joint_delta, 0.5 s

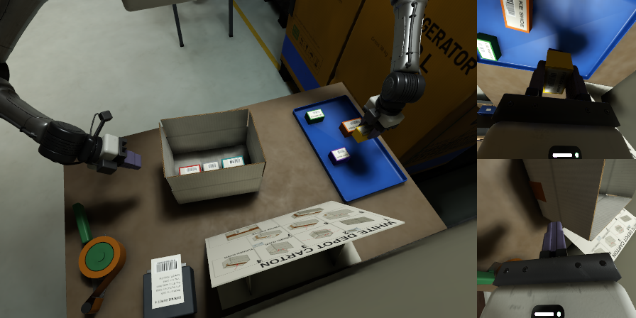R joints 17 57 -37 113 87 -60 38, 414 -237 185, 9 66 -74, 10 74 67, 0. L joints 76 62 -107 85 87 -60 -64, 504 457 149, 1 -3 -100, 100 4 1, 36. Torso joints 480. Base. Camera 820 -102 808, -46 18 -87, 33 94 2

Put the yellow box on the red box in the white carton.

R501501500501500499501500 L551462520662449418682488 B500500500
